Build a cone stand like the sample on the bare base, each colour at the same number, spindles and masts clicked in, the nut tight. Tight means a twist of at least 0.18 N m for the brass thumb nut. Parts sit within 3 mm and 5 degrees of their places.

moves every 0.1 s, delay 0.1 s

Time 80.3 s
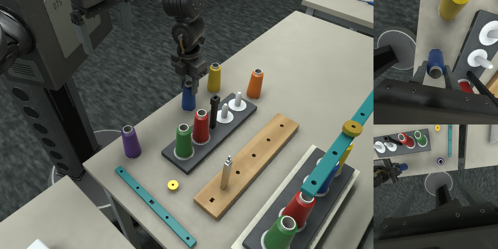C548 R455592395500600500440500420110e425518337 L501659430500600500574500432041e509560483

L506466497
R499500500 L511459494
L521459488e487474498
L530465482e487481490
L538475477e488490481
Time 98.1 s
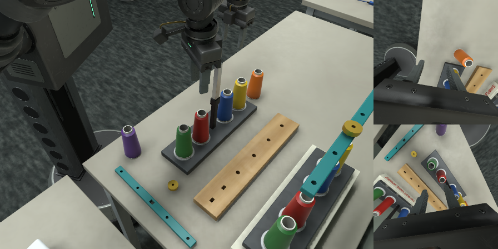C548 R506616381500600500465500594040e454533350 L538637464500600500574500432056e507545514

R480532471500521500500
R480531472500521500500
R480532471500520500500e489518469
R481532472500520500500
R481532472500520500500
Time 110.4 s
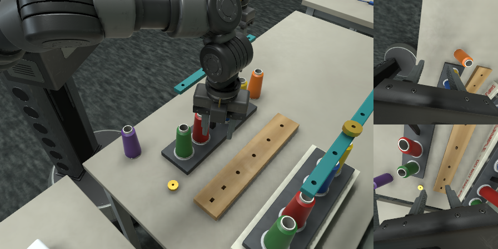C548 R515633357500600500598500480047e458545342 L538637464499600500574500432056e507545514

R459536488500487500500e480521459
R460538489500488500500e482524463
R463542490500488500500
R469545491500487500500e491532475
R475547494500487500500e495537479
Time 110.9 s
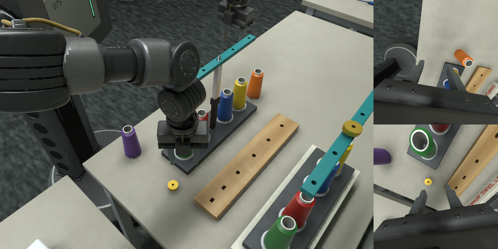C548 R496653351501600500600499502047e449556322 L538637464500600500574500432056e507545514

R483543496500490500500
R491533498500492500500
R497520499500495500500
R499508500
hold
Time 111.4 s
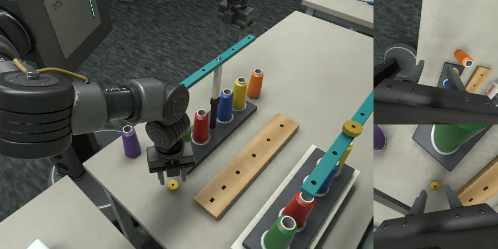C548 R490670349501600500599499517047e448569316 L538637464500600500574500432056e507545514

hold
R500500500
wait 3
R500500500
hold
hold
R500511501500500501500
R500521501
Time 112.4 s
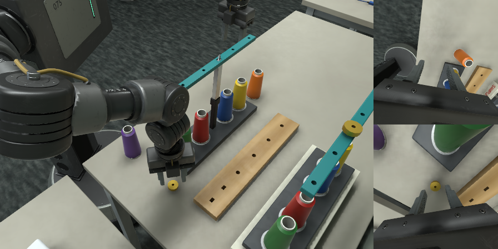C548 R490670349501600500599499517047e448570316 L538637464500600500574500432056e507546514

R500523500
R500518500
R500510500
hold
R500500500
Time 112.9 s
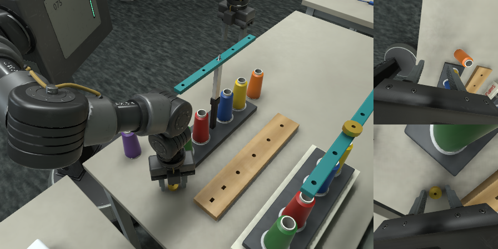C548 R490679349500600500599500517047e450576316 L538637464500600500574500432056e507546514

R499500500500500500469
hold
R500500500
hold
hold
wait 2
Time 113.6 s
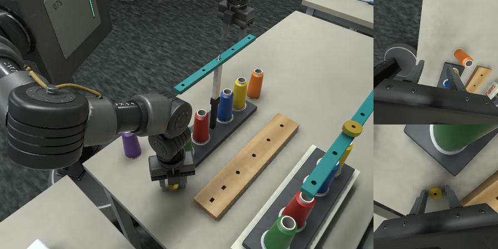C548 R490679349500600500599500517037e450576316 L538637464500600500574500432056e507546514

hold
hold
hold
R500488500
R500477500500499500500
R500470500500495500500
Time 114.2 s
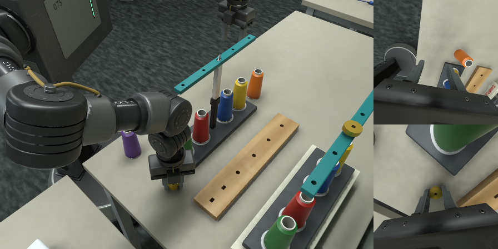C548 R490676349500600500599500517029e450575316 L538637464499600500574500432056e507546514

R500470501500490501500e496477503
R501470501500487500500e496476504
R501469501500486500500
R502459502500484500500
R504448503500482500500
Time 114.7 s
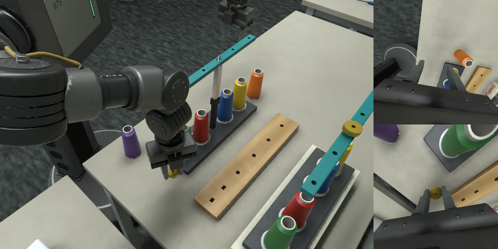C548 R490660350500600500594500535029e447564317 L538637464499600500574500432056e507545514

R507442505500480500500
R509442506499479501500e493461516
R513444509499480501500e497462522
R518445512500480500500e501465526
R524450517500479500500e508470532
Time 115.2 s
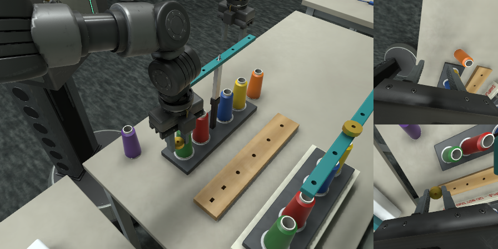C548 R495632353500600500576501565029e443546323 L538637464500600500574500432056e507545514

R531456521500479500500e515474539
R536465527500479500500e521480546
R538469534500479500500
R533472540500480500500
R527472544500480499500
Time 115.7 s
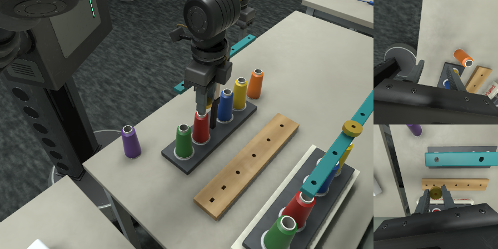C548 R511612366499600500547501588029e451534344 L538637464500600500574500432056e507545514

R519472547500479499500
R511474550500479499500
R506478552500480500500
R504484551500481500500
R503498541500484500500
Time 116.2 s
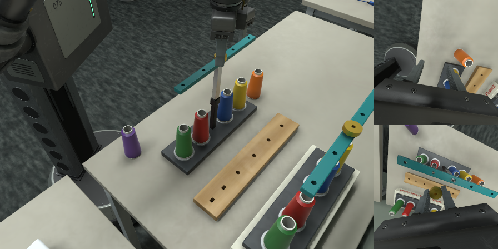C548 R519599391500600499513501599029e457528369 L538637464500600500574500432056e507545514

R502511528500487500500
R500515513501492500500
R500510505501496500500
R500504500
hold
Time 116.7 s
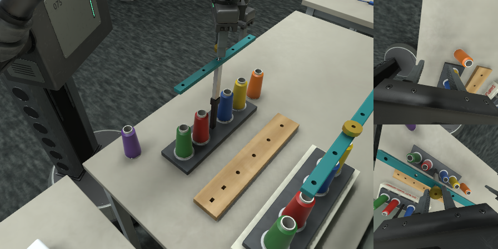C548 R520603401500600500496500600029e459529377 L538637464499600500574500432056e507545514

hold
hold
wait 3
R499499500
hold
hold
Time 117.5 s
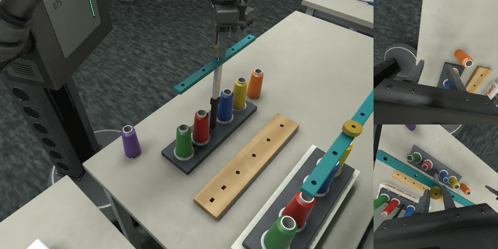C548 R520603401500600500496500600029e459529377 L538637464500600500574500432056e507545514

hold
R500500500
R501502500
R501504500
R501505500
R500505500
R500506500
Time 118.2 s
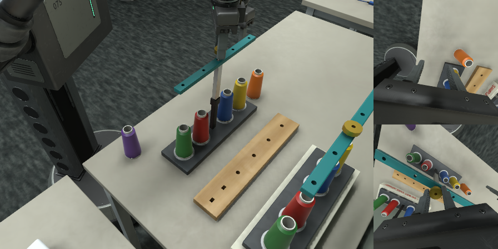C548 R520605401500600500496500600029e460530377 L538637464500600500574500432056e507545514

R499506500
R499506500
R500505500
R500506500
R500500500
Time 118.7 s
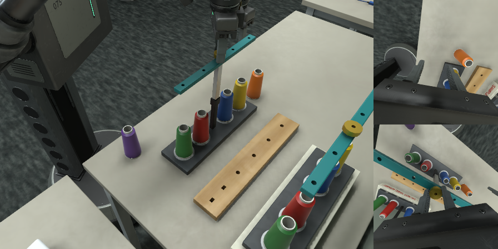C548 R520607401500600500496500600029e461531375 L538637464500600500574500432056e507545514

hold
hold
hold
hold
hold
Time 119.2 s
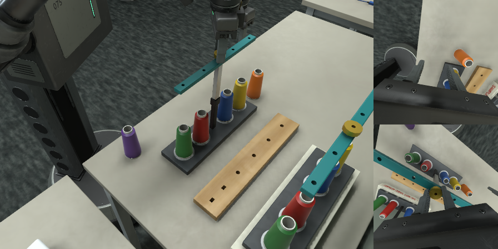C548 R520607401500600500496500600029e461531375 L538637464500600500574500432056e507545514

R500499499
hold
hold
hold
R500499500499522500500
R500499500499545500500e503504499
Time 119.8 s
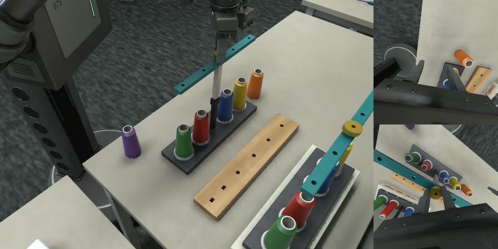C548 R520607401500600500496500600029e461531375 L538637464500600500574500432056e507545514

R500499499500557500500e500500500
R500499499500558500500e499498501
R500499500499559500500e499500502
R500499500499559500500e501501501
R500499499500559500500e500500500
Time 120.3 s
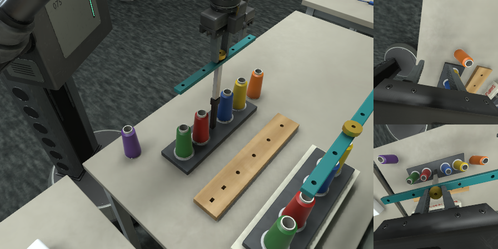C548 R520607401500600500577500564029e461532375 L538637464500600500574500432056e507545514

R500499499500559500500e499499500
R499499499500558500500e500499501
R500499500499558500500e501501500
R500499500500559500500e501500500
R500499500500559500500e500500501
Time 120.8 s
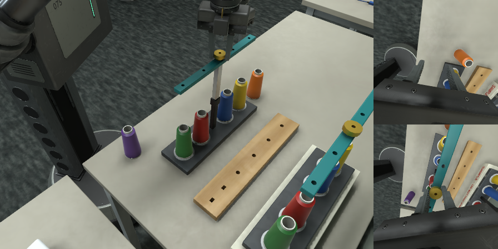C548 R520607401500600500595500468029e462533374 L538637464500600500574500432056e507545514

R499499499500559500500e498498501
R500499500500559500500e499499500
R500499500500559500500e500500499
R500499500500558500500
R499499500500559500500e502503497
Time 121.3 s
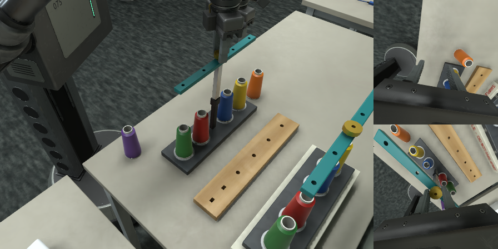C548 R520607401500600500520500402029e462533374 L538637464500600500574500432056e507545514

R499500500500555500514
R499500500500536500508
hold
R500500499
hold
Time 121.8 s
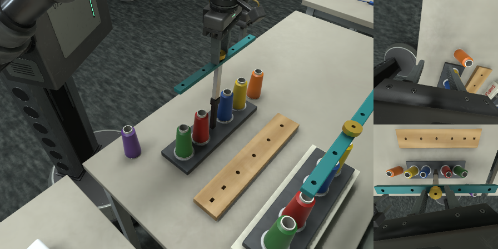C548 R520607401500600500450500414037e463535373 L538637464500600500574500432056e507545514

R500500500500500500500
hold
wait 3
R500500501500477500500
R500500501500453500500e492490505
R499499500500441500500
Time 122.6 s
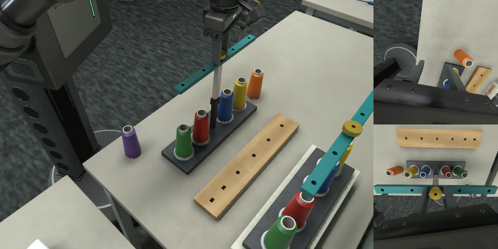C548 R520607401500600500459500409037e463535373 L538637464500600500574500432056e507545514

R499499500500441500500
R499499500500441500500
R500500499500441500500e491488507
R500499499500440500500
R499500500500440500500e495493505
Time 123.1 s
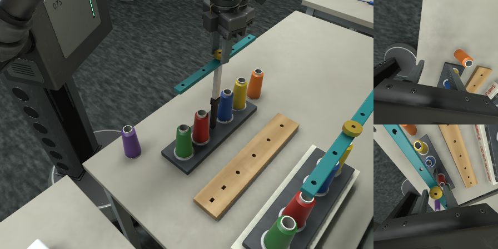C548 R520607401500600500557500418037e459529377 L538637464500600500574500432056e507545514

R500500501500441500500e499499501
R500500500500441500500e501502499
R500500499500440500500
R500500499500441500500e499500500
R500499500500440500500e500500500
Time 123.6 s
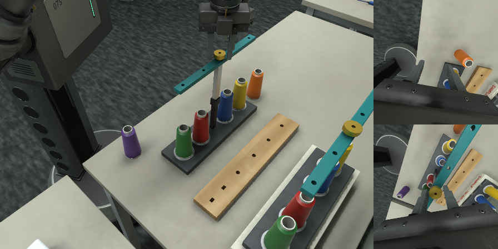C548 R520608401499600500600501508037e457527378 L538637464499600500574500432056e507545514

R500499501500441500500e500500499
R500500500500441500500e500500500
R500500500500441500500e499500499
R500500500500440500500e500500499
R500500500500440500500e499499500
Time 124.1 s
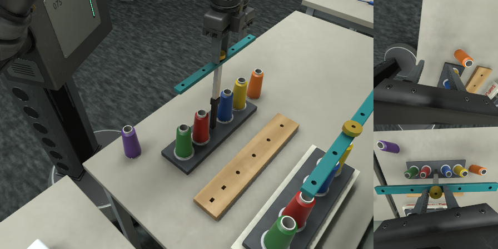C548 R520607401500600500543501590037e457527378 L538637464499600500574500432056e507545514

R500500500500441500500e499499500
R500500500500440500500e498499499
R500500500500440500500e499500498
R500500500500441500500e499500498
R500499500500441500500e500501498
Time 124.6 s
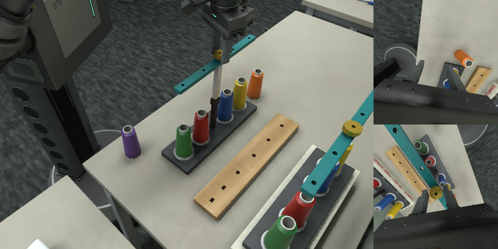C548 R520607401500600500443500582037e457527378 L538637464500600500574500432056e507545514

R500499500500441500500
R500500500500441500500e499499499
R499500500500441500500e500500498
R500500500500440500500
R500500500500444500500
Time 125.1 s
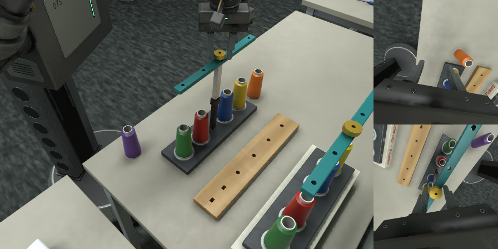C548 R520607401500600500400500492037e457526378 L538637464500600500574500432056e507545514

R499499500500464500500
R499500500500485500500
hold
R501500500500500500479
hold
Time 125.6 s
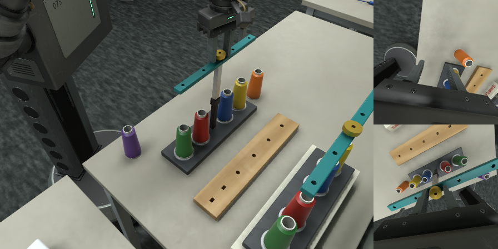C548 R520607401500600500418500442037e455524380 L538637464500600500574500432056e507545514

hold
R499500500
hold
hold
R500500500500522500500
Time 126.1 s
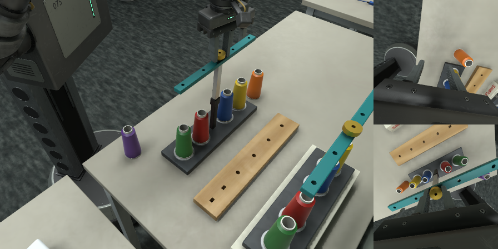C548 R520607401501600500418501442029e455524380 L538637464500600500574500432056e507545514

R500500500500545500500
R500500500500556500500
R500500500500557500500
R500500500500557500500
R500500500500558500500
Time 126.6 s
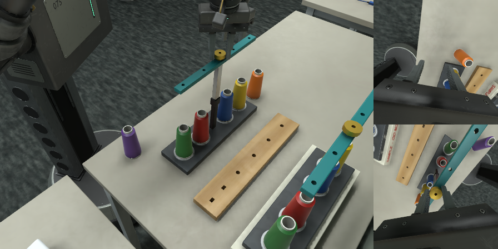C548 R520607401501600500400501508029e458528377 L538637464500600500574500432056e507545514

R500500500500558500500
R500500500500557500500
R500500500500557500500e505507497
R500500500500557500500e501502499
R500500500500557500500e499499501
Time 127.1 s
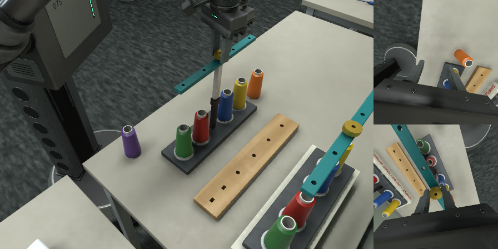C548 R520607401500600499454501589029e462533374 L538637464500600500574500432056e507545514

R501500500500557500500e500501501
R501500500500557500500e500501500
R501500500500557500500e499500499
R500500499500556499500e499499499
R500500499500557499500e500500498
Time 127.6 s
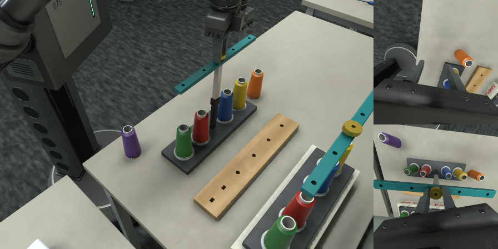C548 R520608401499600499550501587029e462533375 L538637464500600500574500432056e507545514

R501500499500557500500e500501499
R501500499500557500500e500500500
R500500499500557500500e499499499
R500500499500557500500e500500498
R500500499500557500500e500500498
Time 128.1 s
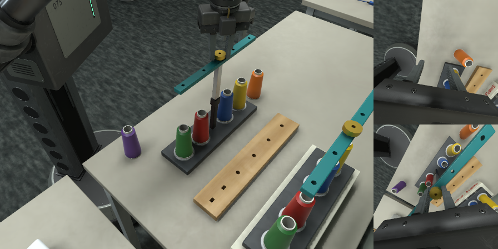C548 R520608401499600500600501505029e462533375 L538637464500600500574500432056e507545514

R500500499500557500500e500500499
R500500499500557500500e499500499
R500500499500557500500e500500499
R500500499500557500500e500500499
R499500499500557500500e500499499
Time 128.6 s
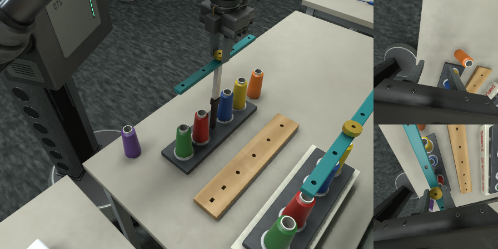C548 R520608401499600501558501419029e462533374 L538637464500600500574500432056e507545514

R499500500499558500500
R499500500499554500514e503504498
R500500499500535500508
R500500499500514500500
R500500500
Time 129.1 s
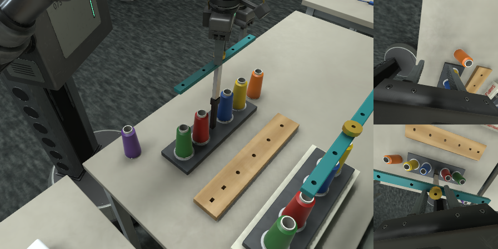C548 R520608401500600500473500404043e462534373 L538637464500600500574500432056e507545514

hold
hold
hold
hold
R499500500500476500500
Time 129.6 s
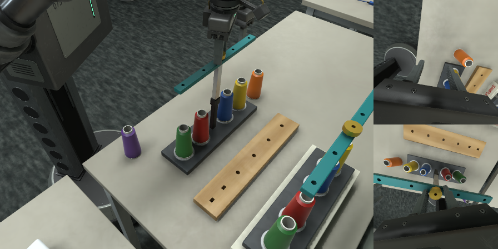C548 R520608401500600500470500404037e463534373 L538637464500600500574500432056e507545514

R499500500500453500500e493490505
R500499500500442500500
R500499500500441500500
R500500500500440500500
R500500500500441500500
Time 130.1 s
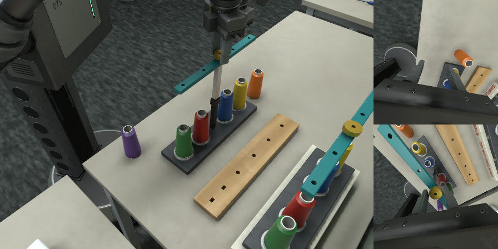C548 R520608401499600500551501414037e460530376 L538637464500600500574500432056e507545514

R500500500500441500500
R499500500500441500500e496495503
R499499500500441500500e499499500
R500500500500441500500
R500500500500441500500e500500500
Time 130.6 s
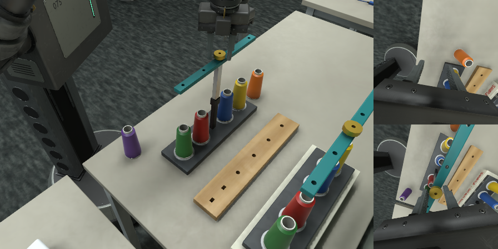C548 R520608401499600500600501500037e458527378 L538637464500600500574500432056e507545514

R500500500500440500500
R500500500500441500500e500501498
R500500500500440500500e500501499
R500500500500441500500e500501498
R500500499500440500500e499500499
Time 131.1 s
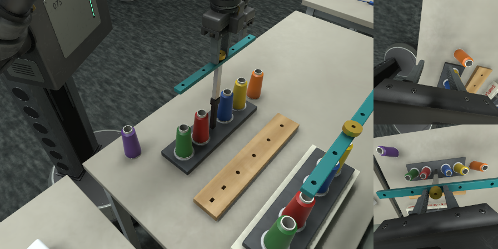C548 R520608401500600499550501586037e458527378 L538637464500600500574500432056e507545514

R500500500500440500500e499499499
R500499500500440500500e498498500
R500499500500441500500e499499499
R500500500500440500500e499500498
R500500500500441500500e500500498
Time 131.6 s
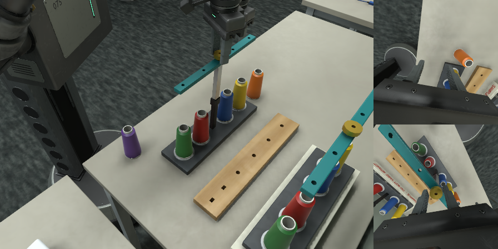C548 R520608401500600499450501587037e457527378 L538637464500600500574500432056e507545514

R500500500500441500500e500500498
R500499500500441500500e500500499
R500500500500440500500e499499500
R500500500500441500500e499500500
R499500500500441500500e499500500
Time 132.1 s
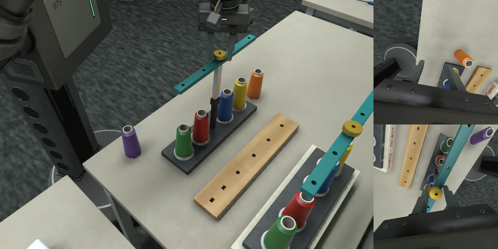C548 R520608401501600500400501501037e457527378 L538637464500600500574500432056e507545514

R500499500500440500500
R500499500500444500500
R499500500500464500500
R499500500500485500500
R500500500
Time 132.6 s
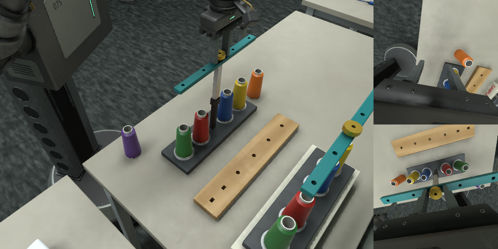C548 R520608401500600500433501426037e455525380 L538637464500600500574500432056e507545514

R500500500500501500479
R500500500500501500500
hold
hold
hold
